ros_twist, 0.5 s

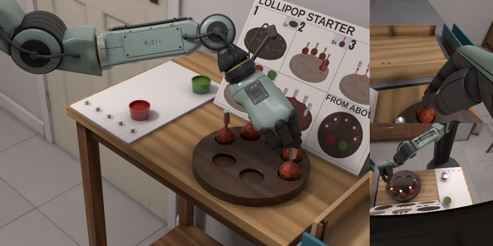R 378 -768 956, 32 -36 -88, -75 -66 0, 0, tips 21 50 148, 22 64 150, 8 53 81, -14 50 72. Camera -549 -942 1602, 76 34 -56, 42 -91 2

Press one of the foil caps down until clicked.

twist: {linear: {x: 0.017, y: 0.002, z: 0.043}, angular: {x: 0.00, y: 0.00, z: 0.04}}
gripper: {position: 0.000}
thumb: {thumb_x: 0.000, thumb_y: 0.000, thumb_z: 0.000}
index: {index_x: 0.000, index_y: 0.000, index_z: 0.000}
middle: {middle_x: 0.000, middle_y: 0.000, middle_z: 0.000}
ring: {ring_x: 0.000, ring_y: 0.000, ring_z: 0.000}
